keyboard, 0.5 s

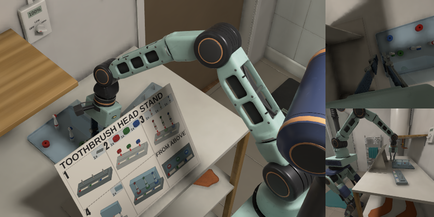R -203 1182 865, -20 95 -23, -74 1 67, 16. Base. Camera 2078, 0 75 66, 100 -1 0

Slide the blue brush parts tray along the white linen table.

> a6 f33 s4
